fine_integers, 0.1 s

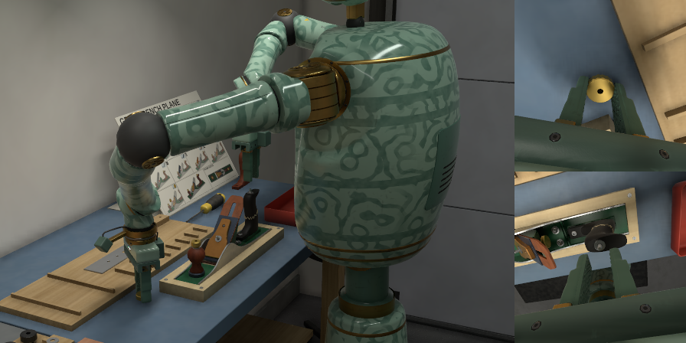R 348 -60 1062, 1 1 -100, 0 -100 -1, 24. L 417 306 896, 0 -1 -100, 77 -64 1, 29. Base. Camera -441 1504 1616, 42 -86 -30, -90 -44 0
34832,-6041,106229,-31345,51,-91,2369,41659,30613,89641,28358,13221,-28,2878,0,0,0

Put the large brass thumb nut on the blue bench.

34983,-6003,106177,-31359,43,-93,2369,41754,30650,89390,28396,13137,9,0,6,10,0
